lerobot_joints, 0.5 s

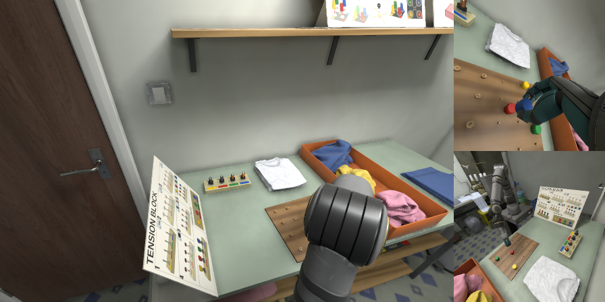R joints 32 16 -22 111 45 23 -55, 387 -338 910, 0 0 -100, 84 -55 0, 21, tips 13 23 104, 20 57 105, 5 57 105. Torso joints 491. Base. Camera 24 134 1482, 80 -22 -56, -27 -96 0
{"j1.pos": 31.9, "j2.pos": 16.2, "j3.pos": -21.6, "j4.pos": 111.4, "j5.pos": 45.3, "j6.pos": 23.5, "j7.pos": -55.2, "grip.pos": 26, "thumb_x.pos": 12.6, "thumb_y.pos": 23.3, "thumb_z.pos": 104.4, "index_x.pos": 19.9, "index_y.pos": 56.7, "index_z.pos": 104.9, "middle_x.pos": 5.2, "middle_y.pos": 57.3, "middle_z.pos": 105.2, "t1.pos": 490.6, "forward.pos": 0.0, "left.pos": 0.0, "turn_left.pos": 0.0}

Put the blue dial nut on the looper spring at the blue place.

{"j1.pos": 22.4, "j2.pos": 22.5, "j3.pos": -16.9, "j4.pos": 98.8, "j5.pos": 39.0, "j6.pos": 29.2, "j7.pos": -49.0, "grip.pos": 8, "thumb_x.pos": 14.0, "thumb_y.pos": 35.2, "thumb_z.pos": 101.1, "index_x.pos": 19.3, "index_y.pos": 52.1, "index_z.pos": 104.1, "middle_x.pos": 5.3, "middle_y.pos": 51.6, "middle_z.pos": 103.0, "t1.pos": 490.6, "forward.pos": 0.0, "left.pos": 0.0, "turn_left.pos": 0.0}
